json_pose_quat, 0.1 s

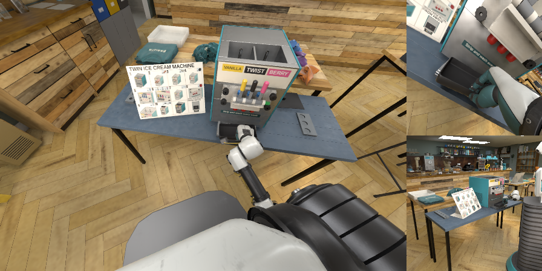R 403 -352 788, 23 -13 -97, 84 -47 26, 0, tips 13 39 124, 22 50 126, 5 52 125, -10 43 56, -22 42 51. Base. Head -20 52. Camera 94 -30 1387, 53 -21 -82, -34 -94 2
{"arm": {"position": [0.403, -0.352, 0.788], "rotation": [0.114, 0.854, 0.503, 0.066], "gripper": 0.000, "thumb": [0.013, 0.039, 0.124], "index": [0.022, 0.050, 0.126], "middle": [0.005, 0.052, 0.125], "ring": [-0.010, 0.043, 0.056], "little": [-0.022, 0.042, 0.051]}, "base": [0.000, 0.000, 0.000], "head": [-0.349, 0.902]}

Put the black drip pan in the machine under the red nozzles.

{"arm": {"position": [0.417, -0.359, 0.784], "rotation": [0.117, 0.865, 0.482, 0.071], "thumb": [0.020, 0.067, 0.111], "index": [0.019, 0.033, 0.118], "middle": [0.005, 0.039, 0.117], "ring": [-0.011, 0.043, 0.056], "little": [-0.021, 0.041, 0.052]}}
